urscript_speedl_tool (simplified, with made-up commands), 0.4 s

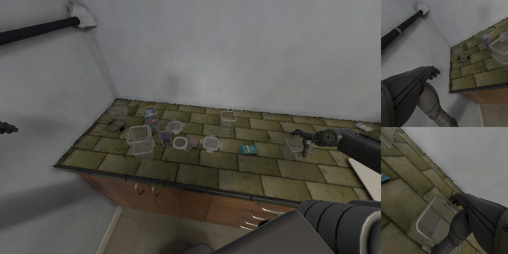R 527 558 426, 0 100 0, 9 0 100, 81, tips 12 -29 92, 18 107 92, 3 107 94, -10 108 90, -25 102 74. L -466 289 205, 0 100 0, 36 -1 -93, 81, tips 12 28 93, 18 -106 93, 3 -107 94, -11 -107 91, -25 -101 75. Base. Head -21 45. Camera 633, 0 71 71, 100 0 0

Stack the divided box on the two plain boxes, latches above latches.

right: speedl(in_tool([0.000, 0.000, 0.006, 0.00, 0.00, 0.00]), a=5)
right: rq_move(0)
right: set_thumb([0.000, 0.000, 0.000])
right: set_index([0.000, 0.000, 0.000])
right: set_middle([0.000, 0.000, 0.000])
right: set_ring([0.000, 0.000, 0.000])
right: set_little([0.000, 0.000, 0.000])
left: speedl(in_tool([0.000, 0.000, 0.000, 0.00, 0.00, 0.00]), a=5)
left: rq_move(0)
left: set_thumb([0.000, 0.000, 0.000])
left: set_index([0.000, 0.000, 0.000])
left: set_middle([0.000, 0.000, 0.000])
left: set_ring([0.000, 0.000, 0.000])
left: set_little([0.000, 0.000, 0.000])
set_base([0.000, 0.000, 0.000])
set_head([0.00, 0.00])
